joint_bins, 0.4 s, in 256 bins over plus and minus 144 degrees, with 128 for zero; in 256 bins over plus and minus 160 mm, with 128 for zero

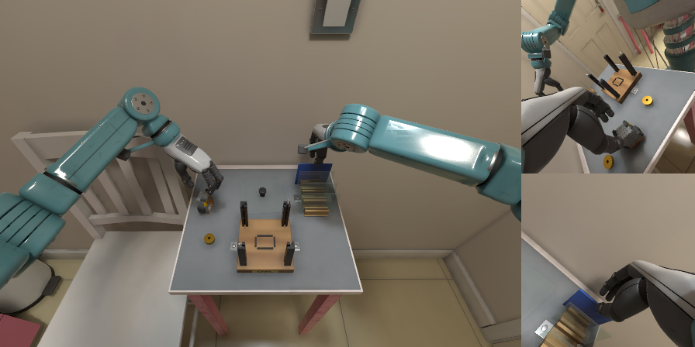R joints 81 35 -83 94 37 -68 67, 617 -151 115, 8 0 -100, 100 -1 8, 13, tips 15 33 124, 23 61 125, 6 61 125. L joints 64 25 -44 69 85 -93 -74, 535 149 98, 0 0 -100, 27 96 0, 40, tips 15 -19 125, 24 -74 125, 6 -74 125. Torso joints 265. Base. Head 0 48. Camera 164 0 556, 67 0 -74, 0 -100 0

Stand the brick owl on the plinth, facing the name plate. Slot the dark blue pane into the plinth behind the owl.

126 128 128 127 126 129 129 20 128 130 128 128 125 128 128 125 128 126 128 128 127 127 131 126 62 128 119 128 128 135 128 128 135 128 128 128 128 128 128 128
